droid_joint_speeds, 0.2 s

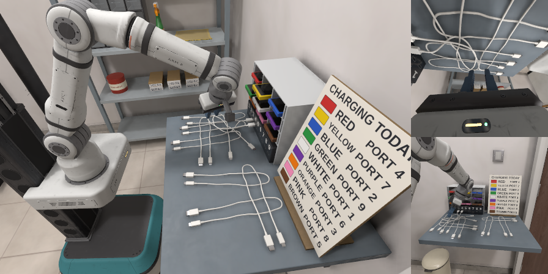R joints 3 24 93 28 78 -126, 562 76 64, -19 46 -87, -92 -40 -1, 24. Torso joints 321. Camera 559 -555 508, -3 75 -66, 100 0 -5

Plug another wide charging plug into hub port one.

[-0.38, 0.03, -0.05, -0.48, 0.51, -1.14, 0.78, 0.000]
